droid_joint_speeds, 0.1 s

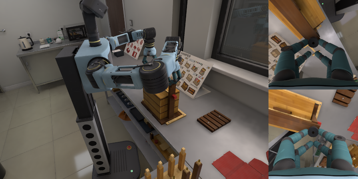R joints 102 43 -91 107 100 -94 117, 445 -141 303, 0 0 -100, 60 -80 0, 21, tips 18 -19 131, 19 18 131, -19 7 127, -19 -7 127. L joints 88 43 -74 120 -84 103 -121, 382 120 303, 0 0 -100, -95 32 0, 22, tips 19 19 131, 19 -19 131, -19 -13 129, -19 12 129. Torso joints 783. Base. Camera 183 -857 753, 6 84 -54, 99 -12 -9

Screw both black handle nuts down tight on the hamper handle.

[0.09, -0.13, -0.13, -0.04, 0.05, 0.09, 1.97, 0.94, 0.000, 0.000, 0.000, 0.000, 0.013, 0.005, 0.000, 0.000, 0.000, 0.000, -0.013, 0.009, -0.05, -0.11, 0.01, -0.12, -0.06, 0.01, -1.96, 0.94, 0.000, 0.000, 0.000, 0.000, 0.000, 0.000, 0.000, 0.000, 0.000, 0.000, 0.000, 0.000, 0.009, 0.000, 0.000, 0.00]
